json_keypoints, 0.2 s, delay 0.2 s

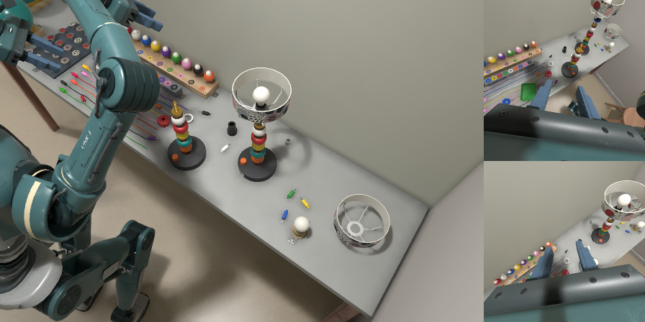R 499 -238 464, 49 -50 -71, -71 -71 1, 44. L 356 -29 403, 33 -63 -71, -89 -46 0, 47. Base. Camera -142 -686 1026, 50 17 -85, 32 -95 -1
{"right": {"points": [440.1, -178.1, 549.2, 521.9, -215.6, 463.6, 476.7, -261.0, 464.3]}, "left": {"points": [316.3, 46.0, 487.7, 325.8, -44.8, 402.9, 385.4, -13.8, 403.0]}, "base": [0.0, 0.0, 0.000]}

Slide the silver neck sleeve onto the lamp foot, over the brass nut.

{"right": {"points": [440.5, -178.8, 549.1, 522.2, -216.2, 463.4, 477.0, -261.5, 464.0]}, "left": {"points": [316.7, 45.4, 488.0, 326.1, -45.2, 403.0, 385.7, -14.3, 403.1]}, "base": [49.9, -5.2, -0.187]}
